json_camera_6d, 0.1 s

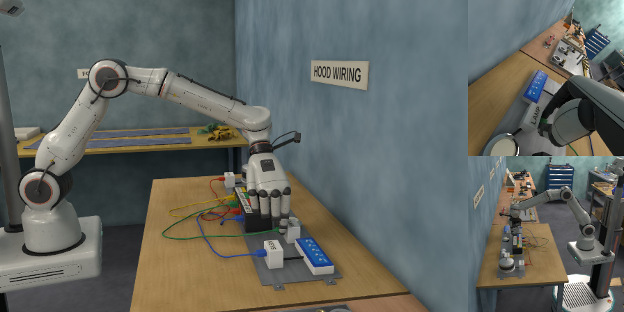R 125 184 1061, 11 96 27, 10 26 -96, 0, tips 18 52 176, 22 84 179, 9 64 89, -14 61 79, -31 59 72. Base. Camera 483, -2 -97 -24
{"arm": {"position": [0.125, 0.184, 1.061], "rotation": [0.990, -0.130, 0.063, 0.095, 0.257, -0.962], "gripper": 0.000, "thumb": [0.018, 0.052, 0.176], "index": [0.022, 0.084, 0.179], "middle": [0.009, 0.064, 0.089], "ring": [-0.014, 0.061, 0.079], "little": [-0.031, 0.059, 0.072]}, "base": [0.000, 0.000, 0.000]}

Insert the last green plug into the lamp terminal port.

{"arm": {"position": [0.132, 0.183, 1.064], "rotation": [0.987, -0.142, 0.078, 0.113, 0.257, -0.960], "gripper": 0.000, "thumb": [0.024, 0.082, 0.164], "index": [0.028, 0.051, 0.165], "middle": [0.009, 0.063, 0.089], "ring": [-0.015, 0.061, 0.080], "little": [-0.030, 0.059, 0.073]}, "base": [0.000, 0.000, 0.000]}
